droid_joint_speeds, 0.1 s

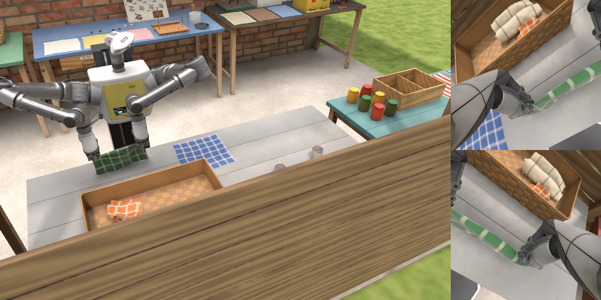R joints 117 82 -112 128 -84 64 -117, 421 -228 128, -40 0 -92, 92 1 -40, 0, tips 17 43 135, 25 50 134, 9 54 136, -11 51 131. L joints 113 40 -93 113 -83 71 -86, 422 -21 127, -39 0 -92, -92 -1 39, 0, tips 17 -44 135, 26 -55 136, 9 -53 137, -11 -51 132. Torso joints 566. Base. Camera 1845 -213 1188, -71 33 -62, 42 91 0

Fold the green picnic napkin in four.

[-0.15, -0.13, 0.00, -0.18, -0.06, -0.10, -0.05, 1.00, 0.000, 0.000, 0.000, 0.000, 0.000, 0.000, 0.000, 0.000, 0.000, 0.000, 0.000, 0.000, -0.11, -0.03, -0.05, -0.15, -0.08, -0.04, -0.13, 1.00, 0.000, 0.000, 0.000, 0.000, 0.000, 0.000, 0.000, 0.000, 0.000, 0.000, 0.000, 0.000, 0.000, 0.000, 0.000, 0.00]
